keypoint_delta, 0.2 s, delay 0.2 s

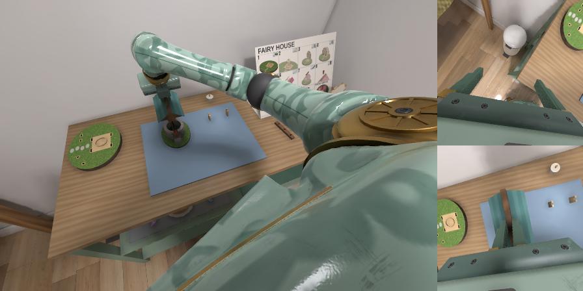R -187 388 493, -13 92 38, 94 -1 35, 11. L -527 422 -2, -30 89 33, 74 0 68, 110. Base. Camera 592, 0 81 59, 100 0 0

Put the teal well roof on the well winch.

R500508499510500505490500497 L500500500 B500500500
